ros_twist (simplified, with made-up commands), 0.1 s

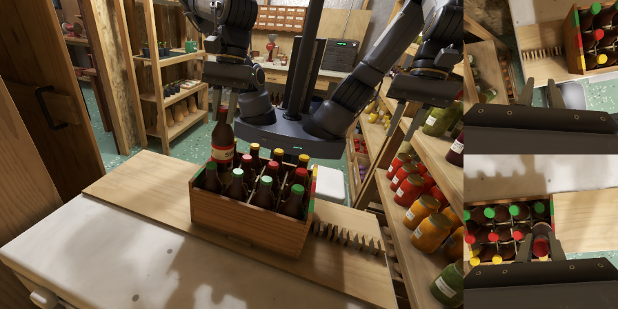R 520 -125 293, 26 0 -97, 0 -100 0, 26. L 422 268 295, 33 -9 -94, -27 -96 0, 23. Base. Camera 979 64 500, -80 -28 -53, -36 93 5

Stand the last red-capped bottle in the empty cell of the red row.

right_twist: {linear: {x: -0.002, y: 0.002, z: -0.116}, angular: {x: 0.00, y: 0.00, z: 0.00}}
right_gripper: {position: 0.000}
left_twist: {linear: {x: 0.000, y: 0.000, z: 0.000}, angular: {x: 0.00, y: 0.00, z: 0.00}}
left_gripper: {position: 0.023}
cmd_vel: {linear: {x: 0.000, y: 0.000}, angular: {z: 0.00}}
